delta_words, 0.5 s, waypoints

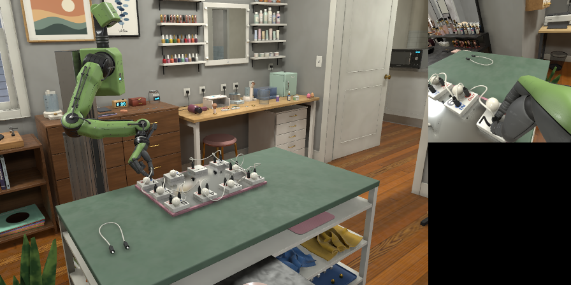R -276 522 1284, 52 78 -35, -64 9 -76, 1, tips 16 35 124, 16 55 125, 6 45 63, -11 43 55. Base. Camera 1415, -1 29 96, 100 2 0

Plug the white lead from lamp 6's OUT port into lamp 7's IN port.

R left 1 down 7 near 1 ccw 1 close 1t502522491i504481492m500500500r500500500 B500500500
